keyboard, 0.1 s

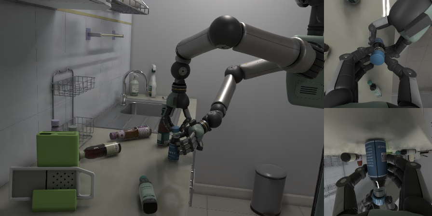R 84 438 1221, -73 38 -57, 61 -1 -79, 39, tips 0 -30 145, 23 26 146, 0 27 146, -23 23 146. L 80 357 1219, 0 100 0, 96 0 -29, 30, tips 0 23 145, 23 -17 146, 0 -25 147, -23 -17 145. Base. Camera 502, 1 22 97, 100 -6 0

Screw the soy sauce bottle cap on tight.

R> x15 L> r2 e7 x15
